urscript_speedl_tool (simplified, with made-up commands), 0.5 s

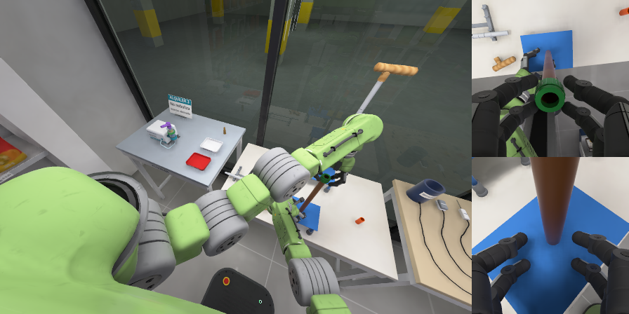R 339 846 357, 63 74 23, 34 0 -94, 51, tips 19 -34 147, 18 33 147, -18 34 146, -18 -34 147. L 368 539 362, 2 100 -2, 84 -3 -54, 29, tips 18 22 147, 18 -22 147, -18 -22 146, -18 22 147. Base. Camera 1668, 0 75 66, 100 0 0

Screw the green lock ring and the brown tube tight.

right: speedl(in_tool([0.000, 0.000, 0.000, 0.00, 0.00, 0.00]), a=5)
right: rq_move(150)
right: set_thumb([0.000, 0.000, 0.000])
right: set_index([0.000, 0.000, 0.000])
right: set_middle([0.000, 0.000, 0.000])
right: set_ring([0.000, 0.000, 0.000])
left: speedl(in_tool([0.000, 0.000, 0.000, 0.00, -0.01, 0.19]), a=5)
left: rq_move(217)
left: set_thumb([0.001, -0.011, 0.000])
left: set_index([0.000, 0.010, 0.000])
left: set_middle([0.000, 0.009, 0.000])
left: set_ring([0.000, -0.010, 0.000])
set_base([0.000, 0.000, 0.000])
